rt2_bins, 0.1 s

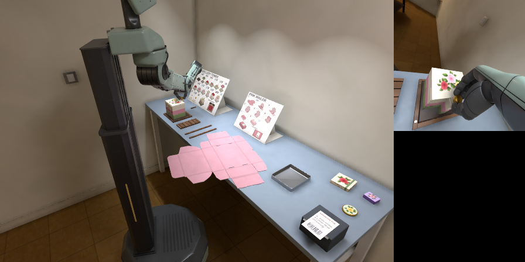R 238 661 148, 0 0 -100, -97 25 0, 18, tips 20 37 149, 31 73 150, 8 75 149, -13 49 75. Base. Camera 138 -1033 824, 10 86 -50, 99 -15 -5

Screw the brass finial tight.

0 128 128 128 128 128 111 248 128 129 128 128 128 128 128 128 128 128 128 127 128 128 128
